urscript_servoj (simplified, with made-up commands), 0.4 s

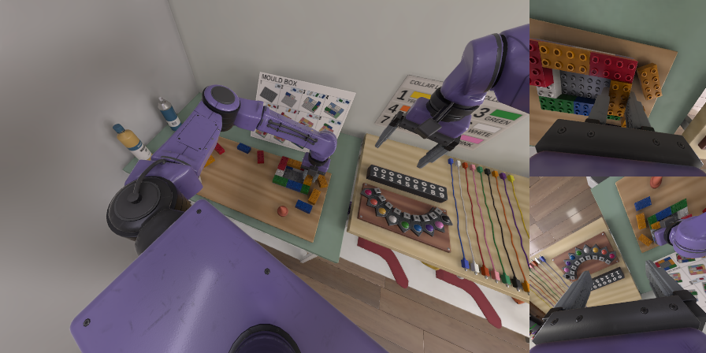R joints 135 10 49 77 114 93 -163, 538 -56 355, 0 0 -100, 0 100 0, 94. L joints 89 30 67 88 -68 -78 -85, 523 127 59, 0 0 -100, 27 -96 0, 31. Torso joints 762. Base. Head 38 59. Camera 103 42 704, 40 31 -86, 61 -79 0
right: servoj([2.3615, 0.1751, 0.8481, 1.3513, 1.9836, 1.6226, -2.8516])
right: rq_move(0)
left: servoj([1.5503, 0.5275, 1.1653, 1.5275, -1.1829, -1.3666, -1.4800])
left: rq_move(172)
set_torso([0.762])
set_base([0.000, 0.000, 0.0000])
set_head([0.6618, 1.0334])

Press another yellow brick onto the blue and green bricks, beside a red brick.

right: servoj([2.3554, 0.1713, 0.8466, 1.3408, 1.9835, 1.6256, -2.8579])
left: servoj([1.5197, 0.5112, 1.1577, 1.4943, -1.2064, -1.3362, -1.5002])
left: rq_move(199)
set_base([0.000, 0.000, -0.0002])
